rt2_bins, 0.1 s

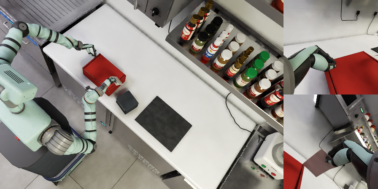R 529 -132 207, 81 -10 -58, 58 -7 81, 0, tips 13 35 104, 17 44 104, 4 43 105. L 599 109 161, 1 -71 -70, -100 -1 0, 0, tips 12 -34 104, 17 -42 105, 3 -41 105. Base. Camera -13 -555 1575, 40 15 -91, 64 -75 16

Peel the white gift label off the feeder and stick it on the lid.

0 134 144 128 128 127 132 255 128 128 128 128 128 128 128 128 128 128 128 128 128 128 128 255 128 128 128 128 128 128 128 128 128 128 128 128
